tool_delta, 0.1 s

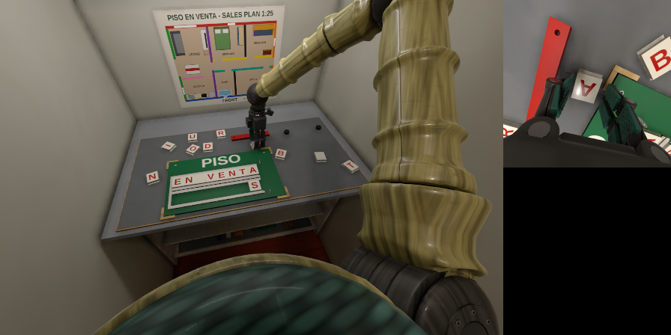R 26 605 719, 1 100 0, 32 0 -95, 57. Head -25 48. Camera 649, 0 74 67, 100 0 0

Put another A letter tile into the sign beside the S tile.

R501499501500500500493
